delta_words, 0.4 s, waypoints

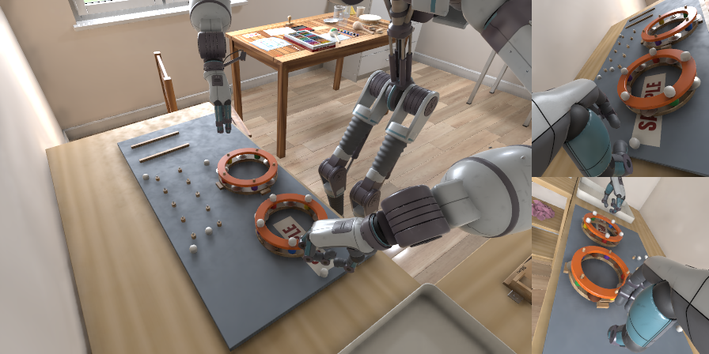R -142 546 929, 0 100 -3, 11 -3 -99, 36, tips 22 29 153, 30 86 155, 6 86 155. L 129 598 411, -3 100 1, 94 3 -35, 12, tips 24 -35 133, 26 -81 135, 9 -54 92. Base. Camera 1428, -1 64 76, 100 1 0

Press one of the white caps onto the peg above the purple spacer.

R left 9 away 6 tipaway 1 open 1t500500500i499500500m500500500 L right 1 down 1 tipaway 0 close 1t500500500i500500500m500500500 B500500500
